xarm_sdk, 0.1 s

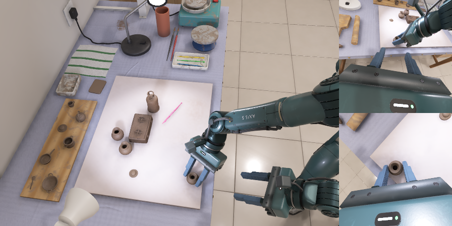R 548 -322 32, 56 10 -82, 18 -98 0, 38. L 484 -192 127, 43 -75 -50, -87 -50 -1, 55. Camera 777 -41 854, -31 -51 -80, -82 58 -6
right.set_servo_cartesian([547.8, -321.5, 32.3, 179.8, -34.4, 10.3])
right.set_gripper_position(296)
left.set_servo_cartesian([484.2, -191.7, 126.7, -179.1, -59.7, -60.8])
left.set_gripper_position(421)

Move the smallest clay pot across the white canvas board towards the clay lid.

right.set_servo_cartesian([547.7, -321.9, 31.7, 179.8, -34.5, 10.2])
right.set_gripper_position(404)
left.set_servo_cartesian([484.2, -191.8, 126.7, -179.1, -59.7, -60.8])
